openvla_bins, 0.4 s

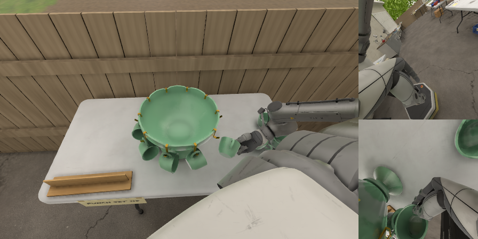R 211 116 696, -95 24 -22, -3 59 81, 0, tips 17 41 134, 26 55 135, 7 57 135, -11 46 60. L -500 175 340, 0 63 77, -28 -74 61, 21, tips 14 -25 134, 16 -76 135, 7 -47 80, -11 -43 71. Base. Head -38 50. Camera 727, 0 -64 -77

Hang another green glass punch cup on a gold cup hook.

123 128 129 112 134 136 0 128 128 128 128 128 128 128 128 128 128 128 128 128 128 128 128 128 128 50 128 128 128 128 128 128 128 128 128 128 128 128 128 128 128 128 128
